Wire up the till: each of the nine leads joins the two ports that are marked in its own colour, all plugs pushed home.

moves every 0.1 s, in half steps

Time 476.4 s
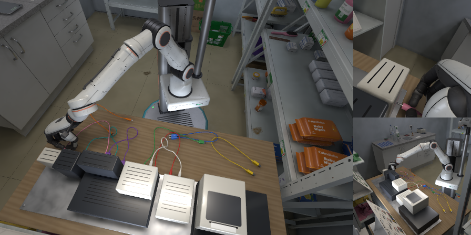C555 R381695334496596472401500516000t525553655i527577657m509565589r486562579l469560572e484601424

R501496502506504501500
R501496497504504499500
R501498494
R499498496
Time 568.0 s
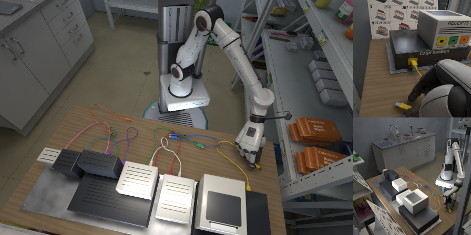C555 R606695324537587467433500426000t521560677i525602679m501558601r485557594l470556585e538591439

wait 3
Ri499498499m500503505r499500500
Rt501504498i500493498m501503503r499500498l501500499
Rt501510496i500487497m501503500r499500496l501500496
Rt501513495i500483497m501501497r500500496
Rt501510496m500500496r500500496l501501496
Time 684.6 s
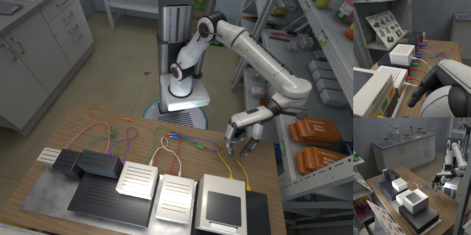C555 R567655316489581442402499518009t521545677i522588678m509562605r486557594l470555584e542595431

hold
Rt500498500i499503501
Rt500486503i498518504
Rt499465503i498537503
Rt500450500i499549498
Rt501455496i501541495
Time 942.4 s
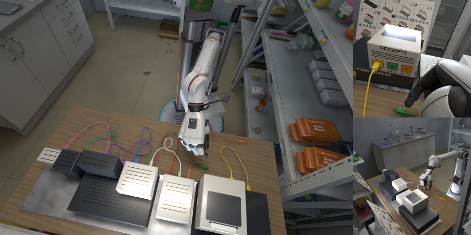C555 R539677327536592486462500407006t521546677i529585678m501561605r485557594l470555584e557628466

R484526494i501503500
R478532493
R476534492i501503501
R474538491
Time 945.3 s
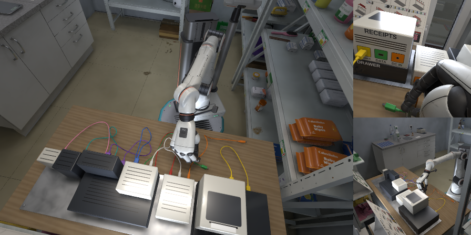C555 R531689324536592486462500407000t518564674i533573677m501561601r484557591l469556581e555628461

Rt503478503i498517502r500500503l501499504
Ri499512501m500500503r500500502l501500502
Rm499500502r500500501l501500501
Rt500499500m499500502
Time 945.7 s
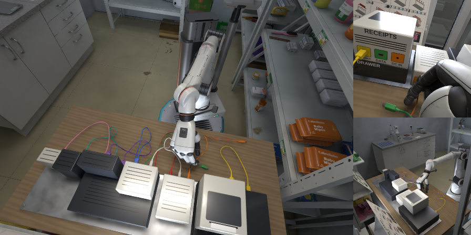C555 R531689324536592486462500407009t521544677i532588678m501562605r484557594l469556584e555628461

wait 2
R502500499
R515502490503500501500
R529504478507500500500
R538512470510500501500
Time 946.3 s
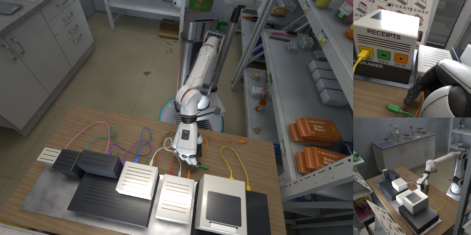C555 R534689321536593488462502407009t521545677i532588678m501561605r484557594l469556584e555629459

R539522469510502501500
R527530479507502500500
R512532492504500499500r499500500
R500524500
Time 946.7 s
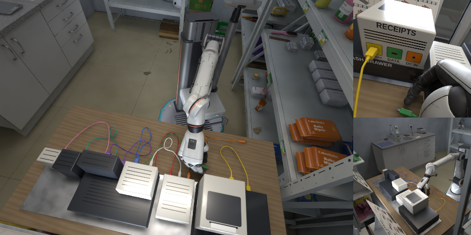C555 R540695317535593494462508408009t521545677i532588678m501561605r484557594l469556585e554629453

R498514501500500500500
R498504501t501500500
R499502503
hold
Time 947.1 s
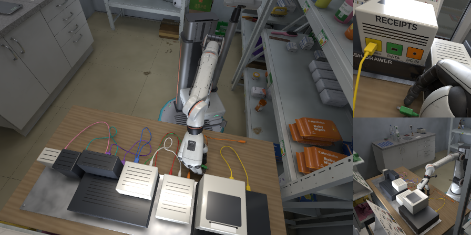C555 R540698317536593494462509408009t521545677i532588678m501561605r484557594l469556585e554629453

hold
R500498500
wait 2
Ri498500500m501500500
Ri496500500m502500500r501500499
Ri496500500m503500501
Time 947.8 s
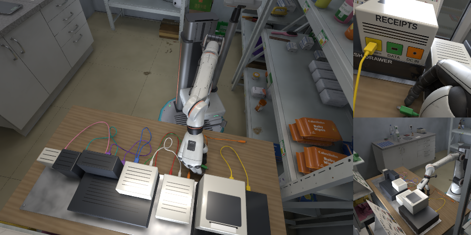C555 R540698317535593494462508408009t521545677i529588678m502561605r484557594l469556585e554629453

Ri496500500m503501501
Rt500505500i496499500m503501501r501500500
Ri497497500
Rt500505500i499496500
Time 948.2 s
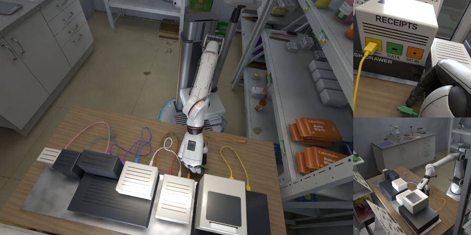C555 R540698317535593494462508408004t521549677i525587678m506562605r486557594l470556584e554629453

Rt500505500i500495500
Rt500505500i501495500m499500500
Rt500505500i501495500
Rt500501499i500499499m501500500
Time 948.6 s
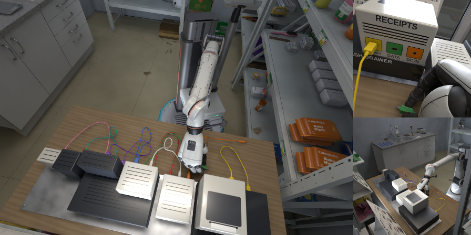C555 R540698317535593494462508408000t521553677i526583679m505562605r486557594l470556584e554629453

Rt500505498i499494498m501500499r500500498l500500499
Rt501511496i500489496m502499495r500500496l501500496
Rt502515495i501486495r500500496
Ri501487495m501500495r500500496l501501496
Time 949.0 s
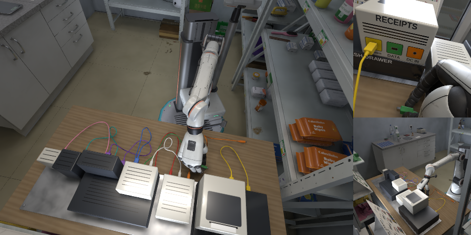C555 R540698317535593494462508408000t521554676i526582678m508561601r486557590l470556581e554629453

Ri500487495m501500495r500500496l501501496
Rr500501496
Rm501500496r500501496l501501497
Ri500487496m501500496r500501496l500501497
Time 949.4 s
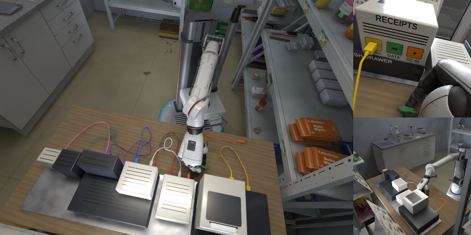C555 R540698317535593494462508408000t521554676i524582678m509561596r486557585l470557576e554629453

hold
R499490503t503515495i501484494m500500496r500501496l500501497
R501472504m500501496
R501460504502504496500r500502498l500501498
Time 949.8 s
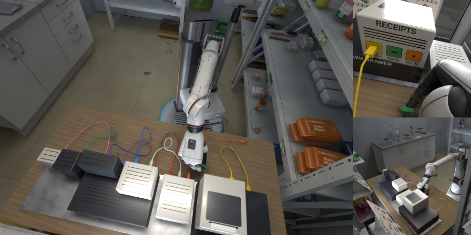C555 R540694317536593494462509408000t520554676i523582678m509562591r486558581l469558573e554629453

R498464504507510488500t503516495m500502498r499502498l500501499
R497476502511516481500
R496484501513520477500
R496484501514520474500
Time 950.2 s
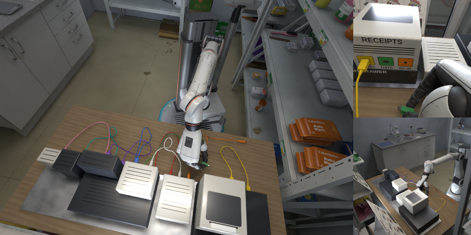C555 R540689318548588495452522415000t520554676i523582678m509564589r486560580l469559572e553630451

R497486502514520474500
R497486502514520474500
R499488503515520476500
R499488503513520477500
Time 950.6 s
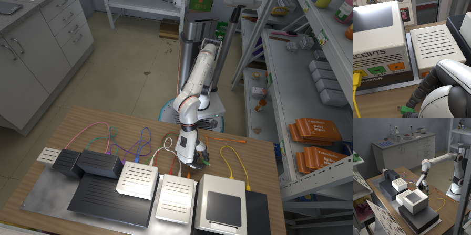C555 R540686318563577495446540426000t520554676i523582678m509564589r486560580l469559572e550631447

R499488503513520477500
R499488503514522474500
R502490503514520474500t502516495i503484494r500502499
R502488503512520475500
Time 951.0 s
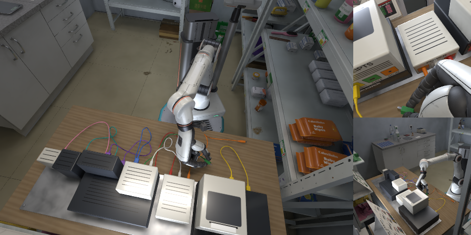C555 R541683318574566491444555438000t520554676i523582678m509564589r486560580l469559572e549632444

R502488503513520477500
R503490505515520476500
R505490504514520474500
R505488504512520475500
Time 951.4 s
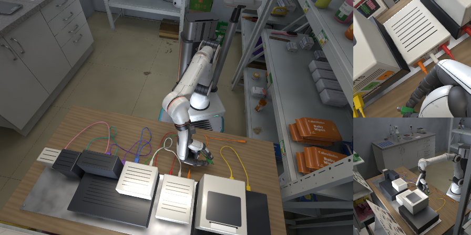C555 R542680318585551483448572455000t519554676i523582678m509564589r486561579l469559572e547632443

R506488506512520475500
R506490506513520477500
R507492503513520477500
R507492503514520474500
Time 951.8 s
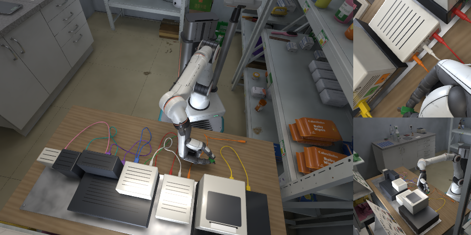C555 R544678318589539475455583469000t519554676i523582678m509564589r486561579l469559572e547632443

R508492502514520474500
R508492502512520475500
R511490502512520475500
R512492499514520474500
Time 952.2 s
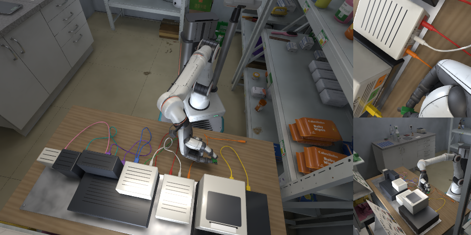C555 R546675317590522462470594485000t519554676i523582678m509564589r486561579l469559572e546632444

R512496497513520477500
R511500495513520477500
R512500497512520475500
R511500495514520474500
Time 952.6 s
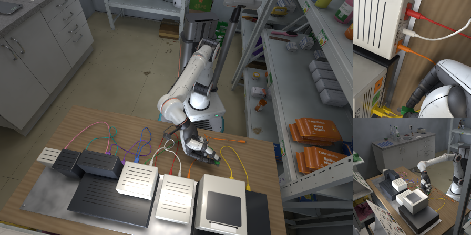C555 R548675315586510449487599498000t519554676i523582678m509564589r486561579l469559572e547632445

R511502495512520475500
R513502494512518478500
R512504492511516481500
R512502489507510488500
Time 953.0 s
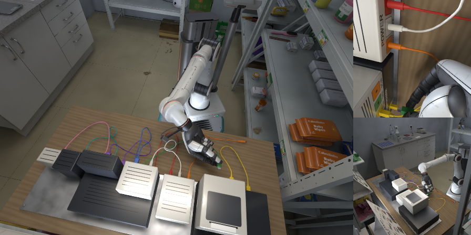C555 R550675313579502439503600508000t519554676i523582678m509564589r486561579l469559572e547631446

R514502486503504493500
R512502485
hold
R500498500
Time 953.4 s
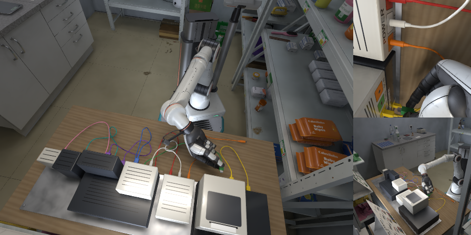C555 R552676310579501438505600508000t519554676i523582678m509564589r486561579l469559572e547632445

hold
R501498502
R500498500
R497500492500502500500
R496502483
R496502479502502499500
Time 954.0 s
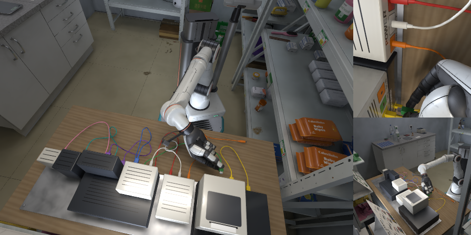C555 R552676308578501438505600508000t519554676i523582678m509564589r486561579l469559572e547632443

R493500476501504497500
R493500476
R496500479
R496500483500502500500
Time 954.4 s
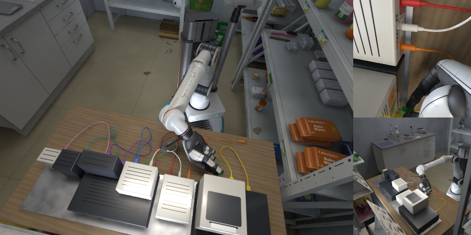C555 R550676303577500437506599509000t519554676i523582678m509564589r486561579l469559572e545634439

R498498489
hold
R501498502
hold
hold
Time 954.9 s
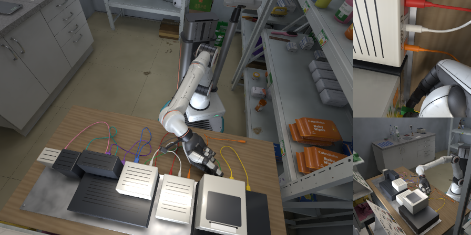C555 R550676301577500436507599509000t519554676i523582678m509564589r486561579l469559572e545634438

R500498500
hold
R502500499
R501498497
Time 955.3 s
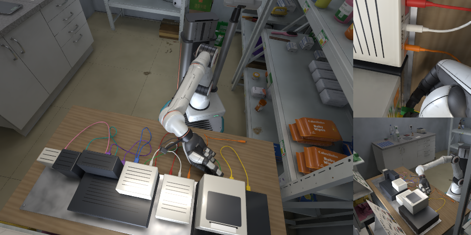C555 R550676301577500436507599509000t519554676i523582678m509564589r486561579l469559572e544634437

hold
R499498498
hold
hold
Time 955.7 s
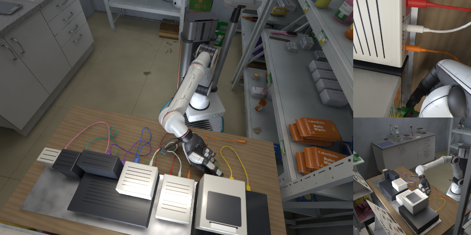C555 R550676301577501436507599509000t518555676i523582678m509564589r486561579l469559572e544634437

hold
R501498502
R499498503
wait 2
R500498500
R499498498
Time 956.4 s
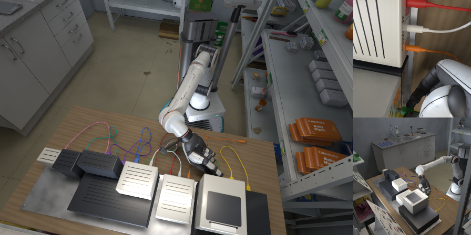C555 R550676301577500436507599509000t519555676i523582678m509564589r486561579l469559572e544634437

hold
R499498498
hold
hold
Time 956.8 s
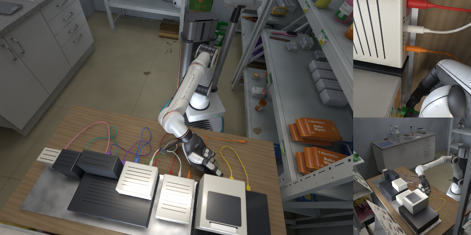C555 R550677300577501436507599509000t518555676i523582678m509564589r486561579l469559572e544635437

R503498501504504495500
R504498502508508490500
R502498503
R501498502
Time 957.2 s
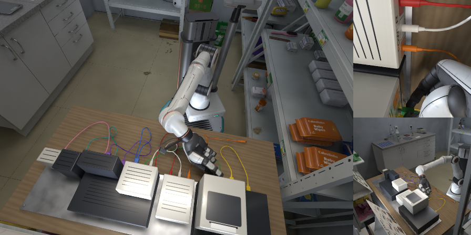C555 R550676301575499433511599512000t518555676i523582678m509564589r486561579l469559572e544634437

R500498500
R501498497
hold
R499498496
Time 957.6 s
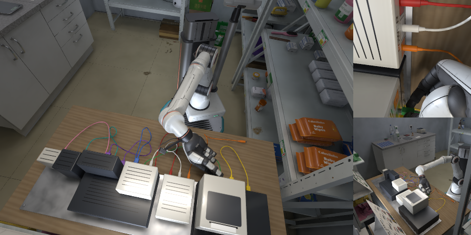C555 R550676300575500433511599512000t518555676i523582678m509564589r486561579l469559572e544634437

hold
R501498497
hold
hold
R503498501
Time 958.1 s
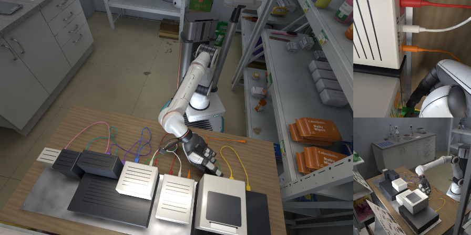C555 R550676300575500434511599512000t518555676i523582678m509564589r486561579l469559572e544635437

R502498503
R502498503
R501498504
R501498504
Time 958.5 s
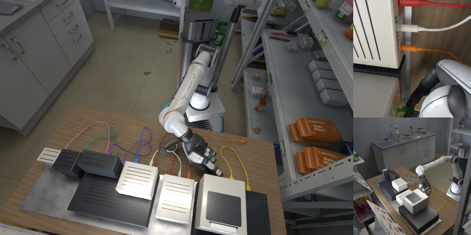C555 R550676301575499433511599512000t518555676i523582678m509564589r486561579l469559572e544634438

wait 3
R499498503
R498498501
hold
R499498498
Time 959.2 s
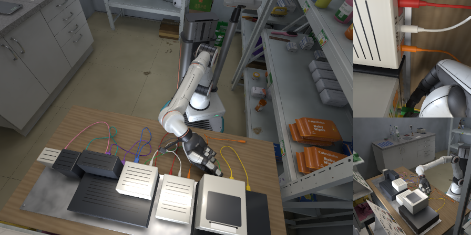C555 R550676301575499433511599512000t518555676i523582678m509564589r486561579l469559572e544634438

R501498497
hold
hold
R499498498
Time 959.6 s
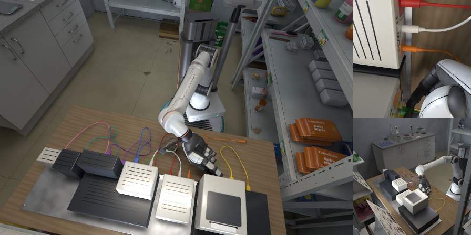C555 R550676301575499433511599512000t518555676i523582678m509564589r486561579l469559572e544634437

hold
hold
hold
R503498501504502499500
R504498502506502498500
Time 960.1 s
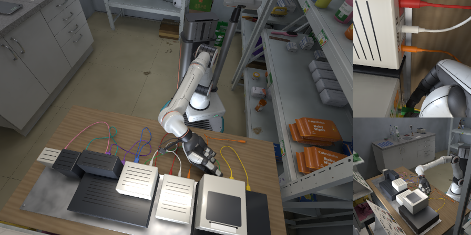C555 R550676301574500433512598513000t518555676i523582678m509564589r486561579l469559572e544634437

hold
hold
hold
R501498497
R499498496
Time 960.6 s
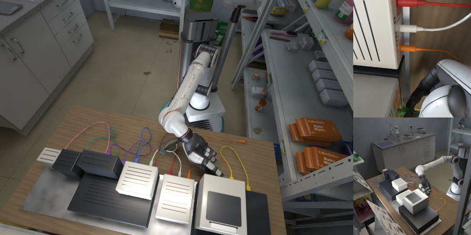C555 R550676300574501433512598514000t518555676i523582678m509564589r486561579l469559572e544635437

R499500496
hold
R501498497
hold
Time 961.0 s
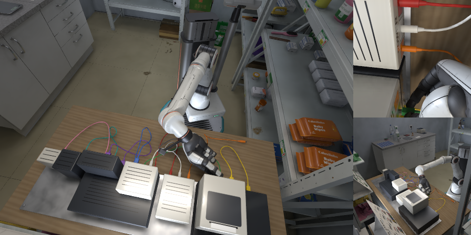C555 R550677300574501433512598515000t517555676i523582678m509564589r486561579l469559572e544635436

hold
R501496497507500496500t506518494i503481493
R499494496513500494500t506521492i503477491
R499494496511500495500t507522492
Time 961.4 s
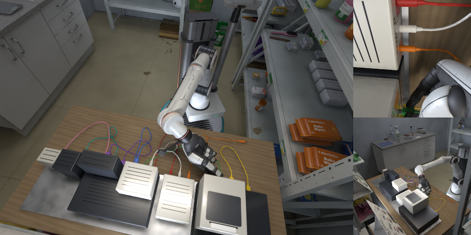C555 R550676300574502433514597518000t517555675i523582678m509564589r486561579l469559572e543636435

R501496494t507522492i504477491
R500498493
R500498493
R500498493
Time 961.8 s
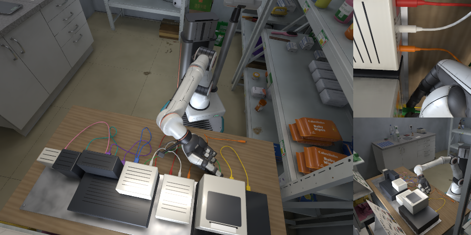C555 R549676300574503433515596522000t516556675i523582678m509564589r486561579l469559572e543636433

hold
hold
hold
R503498493500502500500t508525490i505473489
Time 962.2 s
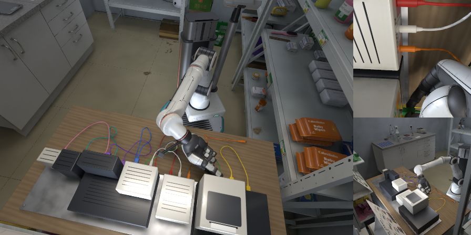C555 R549676300574503433516596522000t516556675i523582678m509564589r486561579l469559572e542636433

R503496493502504499500t508526490i505472489
R502496492
hold
R501498490
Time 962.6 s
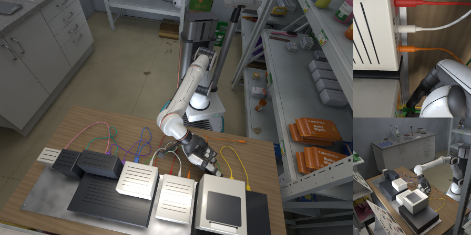C555 R549676299574503432516596523000t515557675i522583678m509564589r486561579l469559572e543636433

R501496490
R501496490
hold
hold
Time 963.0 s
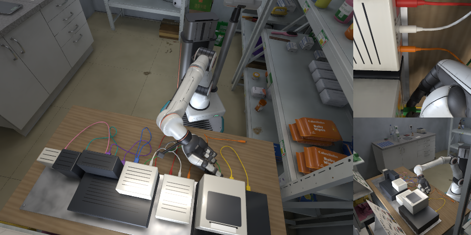C555 R549676299574504432516596523000t514558674i522583678m509564589r486561579l469559572e542637433

R502494492504502499500i506470487
R501494490509502499500t510525490i506469487
R501494490t510523491
R497494488i494472487
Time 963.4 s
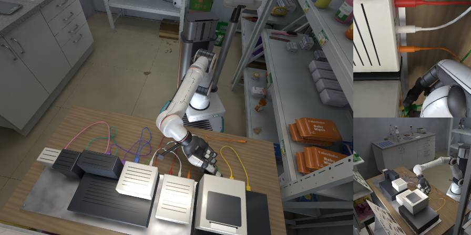C555 R549676298573507432517595528000t513563672i530583679m509564589r486561579l469559572e542637431

R501494490497500499500
Ri497470487
hold
hold
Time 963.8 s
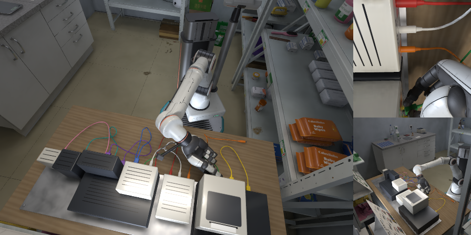C555 R549676298574506433517594528000t513564672i530583679m509564589r486561579l469559572e541638430

R501492494t511517494i497472488
Rt511513496i496476490
R502492496t511510497i497478492
Rt513510498i500480493
